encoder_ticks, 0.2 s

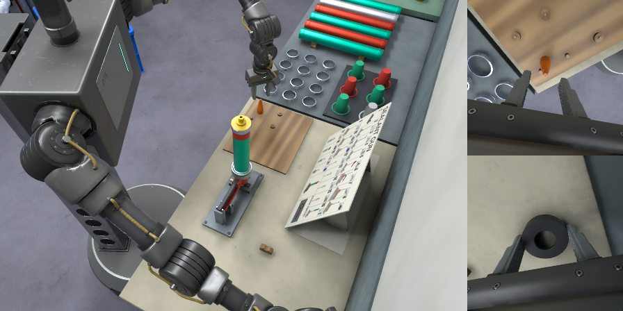R joints 45 23 17 35 -31 -83 133, 612 -524 7, 0 0 -100, 76 -65 0, 65. L joints 95 36 -125 98 -58 0 -100, 512 308 99, 0 0 -100, -94 -34 0, 44. Torso joints 722. Base. Camera 472 -694 1109, -4 58 -82, 100 4 -2
2564,2312,2238,2442,1695,1100,3562,65,3128,2463,629,3167,1388,2044,912,44,722,0,0,2048

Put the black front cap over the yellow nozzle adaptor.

2535,2295,2296,2557,1620,1029,3573,57,3128,2464,629,3168,1388,2043,912,44,722,0,0,2048
